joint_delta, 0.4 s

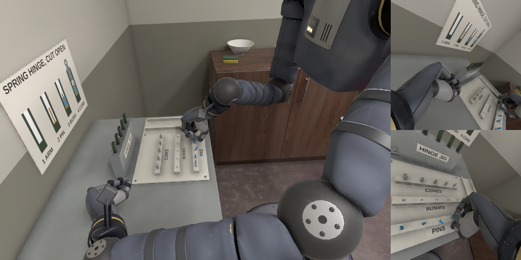R joints 3 0 -40 111 -35 -102 68, 413 -73 18, 1 0 -100, 78 -62 0, 0, tips 18 40 106, 19 51 107, 7 44 68, -10 41 61, -21 40 55. L joints 44 30 -51 46 135 -63 -26, 592 139 69, -37 -86 -34, -92 40 0, 0, tips 14 -39 123, 22 -48 125, 4 -49 125, -12 -51 122, -28 -53 110. Torso joints 790. Base. Camera 436 547 499, -4 -81 -58, -100 7 -3

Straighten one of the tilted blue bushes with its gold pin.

R492503498494500508507500t500502500i500498500m500500500r500500500l500500501 L502498500496500499500500t501497500i500498500m500500499r500500500l500500500 B500500500
